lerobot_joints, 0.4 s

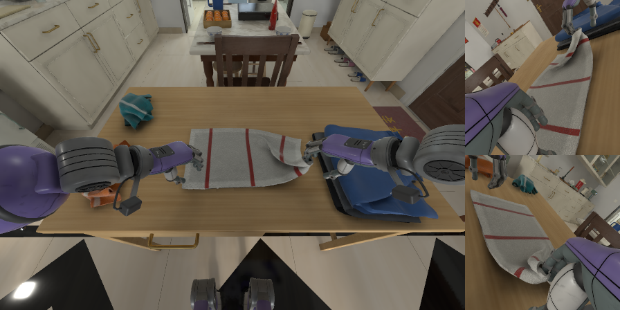R joints 93 90 -81 134 68 -32 9, 410 -234 837, 10 7 -99, 75 65 12, 48, tips 15 18 124, 21 80 124, 4 82 125, -13 76 122. L joints 75 69 -65 141 43 -49 31, 398 117 827, 12 -9 -99, -70 70 -15, 38, tips 15 -20 125, 21 -73 125, 4 -74 125, -12 -74 122. Torso joints 345. Base. Head 0 54. Camera 182 0 1214, 58 0 -81, 0 -100 0
{"right_j1.pos": 93.0, "right_j2.pos": 89.8, "right_j3.pos": -81.2, "right_j4.pos": 133.6, "right_j5.pos": 68.5, "right_j6.pos": -31.9, "right_j7.pos": 8.8, "right_grip.pos": 50, "right_thumb_x.pos": 15.2, "right_thumb_y.pos": 18.4, "right_thumb_z.pos": 124.2, "right_index_x.pos": 20.8, "right_index_y.pos": 80.4, "right_index_z.pos": 124.3, "right_middle_x.pos": 3.7, "right_middle_y.pos": 82.1, "right_middle_z.pos": 124.6, "right_ring_x.pos": -13.0, "right_ring_y.pos": 76.0, "right_ring_z.pos": 122.0, "left_j1.pos": 74.9, "left_j2.pos": 69.4, "left_j3.pos": -64.5, "left_j4.pos": 140.9, "left_j5.pos": 42.7, "left_j6.pos": -49.0, "left_j7.pos": 31.3, "left_grip.pos": 40, "left_thumb_x.pos": 14.7, "left_thumb_y.pos": -20.4, "left_thumb_z.pos": 124.5, "left_index_x.pos": 21.0, "left_index_y.pos": -73.4, "left_index_z.pos": 125.2, "left_middle_x.pos": 4.0, "left_middle_y.pos": -73.6, "left_middle_z.pos": 125.5, "left_ring_x.pos": -12.4, "left_ring_y.pos": -74.1, "left_ring_z.pos": 121.7, "t1.pos": 344.9, "forward.pos": 0.0, "left.pos": 0.0, "turn_left.pos": 0.0, "pan.pos": 0.0, "tilt.pos": 54.5}

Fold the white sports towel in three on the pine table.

{"right_j1.pos": 103.0, "right_j2.pos": 72.5, "right_j3.pos": -81.9, "right_j4.pos": 123.5, "right_j5.pos": 81.4, "right_j6.pos": -43.6, "right_j7.pos": -4.2, "right_grip.pos": 46, "right_thumb_x.pos": 15.2, "right_thumb_y.pos": 17.2, "right_thumb_z.pos": 124.2, "right_index_x.pos": 20.9, "right_index_y.pos": 76.2, "right_index_z.pos": 125.5, "right_middle_x.pos": 3.7, "right_middle_y.pos": 79.3, "right_middle_z.pos": 125.6, "right_ring_x.pos": -13.0, "right_ring_y.pos": 76.3, "right_ring_z.pos": 122.0, "left_j1.pos": 83.5, "left_j2.pos": 68.2, "left_j3.pos": -65.8, "left_j4.pos": 134.9, "left_j5.pos": 64.3, "left_j6.pos": -49.4, "left_j7.pos": 9.8, "left_grip.pos": 46, "left_thumb_x.pos": 14.7, "left_thumb_y.pos": -17.2, "left_thumb_z.pos": 124.5, "left_index_x.pos": 21.0, "left_index_y.pos": -76.5, "left_index_z.pos": 125.2, "left_middle_x.pos": 4.0, "left_middle_y.pos": -76.7, "left_middle_z.pos": 125.5, "left_ring_x.pos": -12.4, "left_ring_y.pos": -77.2, "left_ring_z.pos": 121.7, "t1.pos": 346.0, "forward.pos": 0.1, "left.pos": -0.1, "turn_left.pos": 0.0, "pan.pos": 0.0, "tilt.pos": 54.5}
